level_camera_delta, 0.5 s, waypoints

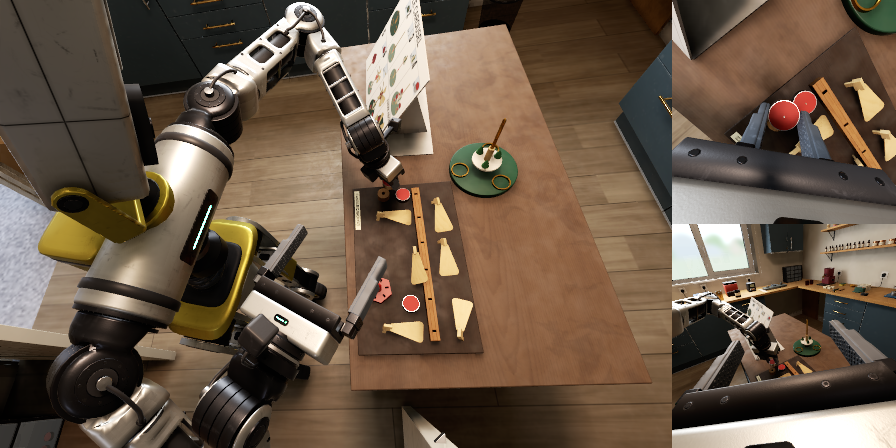R -52 381 151, 50 7 86, 86 -14 -48, 110. L 40 720 477, 24 96 10, 63 -8 -77, 37. Base. Camera 793, -12 89 44, 99 14 0

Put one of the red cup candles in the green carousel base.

R500500500 L647502538502516502496 B500500500
